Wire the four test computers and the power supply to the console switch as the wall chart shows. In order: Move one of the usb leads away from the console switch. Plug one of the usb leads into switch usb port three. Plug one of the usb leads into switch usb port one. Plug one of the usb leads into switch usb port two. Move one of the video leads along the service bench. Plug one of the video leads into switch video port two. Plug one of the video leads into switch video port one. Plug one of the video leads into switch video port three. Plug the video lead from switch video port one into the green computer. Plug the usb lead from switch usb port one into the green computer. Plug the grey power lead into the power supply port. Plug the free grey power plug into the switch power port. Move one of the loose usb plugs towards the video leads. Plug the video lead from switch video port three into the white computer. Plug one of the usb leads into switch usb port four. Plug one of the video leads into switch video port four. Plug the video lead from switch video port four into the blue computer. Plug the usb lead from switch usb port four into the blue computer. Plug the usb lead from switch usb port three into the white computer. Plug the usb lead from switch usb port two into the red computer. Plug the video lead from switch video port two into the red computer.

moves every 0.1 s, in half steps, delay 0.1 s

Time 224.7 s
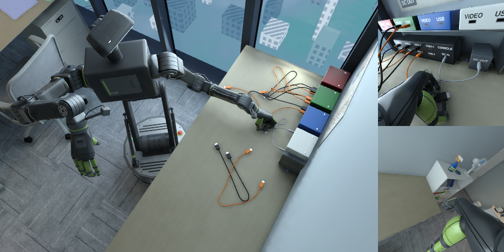C564 R399755342499600500510500400096t515488623i521606624m504606625r487607622l472604602e330741387 L576883422509587451402500481017t517476606i517430608m506457574r490460566l478461560e484853485

L495472503
L497474502
L498482501
L498490501
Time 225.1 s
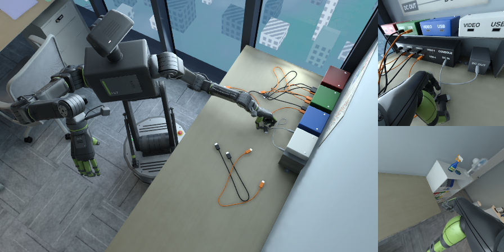C564 R399755342499600500510500400096t515488623i521606624m504606625r487607622l472604602e330741387 L575878422510587451402500481017t517476606i517431608m506457574r490460566l478461560e484853486

hold
hold
L499492503505500501500t500502500i500498500
L499486503511500503500
